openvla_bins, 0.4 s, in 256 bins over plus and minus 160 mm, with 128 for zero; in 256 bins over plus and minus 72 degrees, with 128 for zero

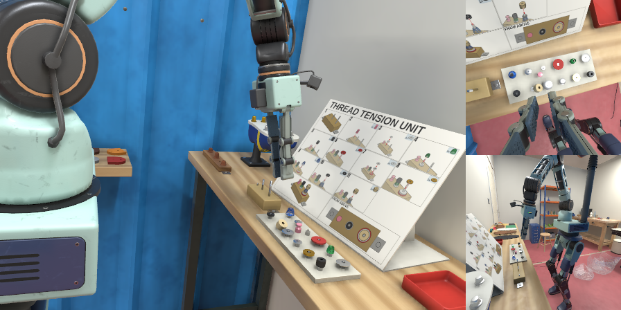R 101 27 802, 10 98 14, 37 10 -92, 21. Base. Camera 372, 12 -96 -27

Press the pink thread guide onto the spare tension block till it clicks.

157 172 135 139 119 147 38 128 128 128
